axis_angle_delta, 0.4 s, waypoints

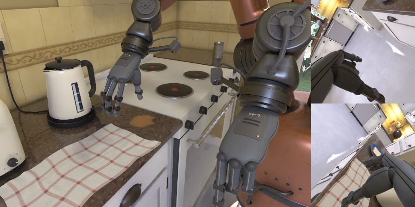R 369 -392 1122, 0 0 -100, 100 0 0, 81, tips 13 -10 103, 18 89 104, 3 90 105, -11 90 102. L 475 -119 1105, -5 4 -100, -100 7 5, 61, tips 13 11 103, 13 -89 104, 5 -37 63, -9 -34 56. Camera 740 -80 1353, -76 -48 -43, -53 85 0

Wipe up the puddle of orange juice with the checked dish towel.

right position: 0.0 0.0 0.0
left position: -5.0 -6.1 -4.0; rotation: -0.31 0.41 -0.86 9.4; gripper: 6.0; thumb: 0.0 0.0 0.0; index: 0.0 0.0 0.0; middle: 0.0 0.0 0.0; ring: 0.0 0.0 0.0
